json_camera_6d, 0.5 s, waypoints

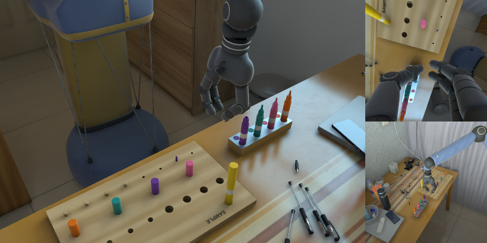R 97 -28 875, -9 73 68, -73 -51 46, 12, tips 0 -18 177, 15 17 178, -15 16 178. Base. Camera 686, 0 -77 -64
{"arm": {"position": [0.097, -0.028, 0.875], "rotation": [-0.679, 0.453, -0.578, -0.729, -0.510, 0.457], "gripper": 0.012, "thumb": [0.000, -0.018, 0.177], "index": [0.015, 0.017, 0.178], "middle": [-0.015, 0.016, 0.178]}, "base": [0.000, 0.000, 0.000]}

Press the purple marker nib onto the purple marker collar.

{"arm": {"position": [0.001, 0.040, 0.885], "rotation": [-0.513, 0.566, -0.645, -0.858, -0.361, 0.366], "gripper": 0.012, "thumb": [0.000, -0.018, 0.177], "index": [0.015, 0.016, 0.178], "middle": [-0.015, 0.016, 0.178]}, "base": [0.000, 0.000, 0.000]}
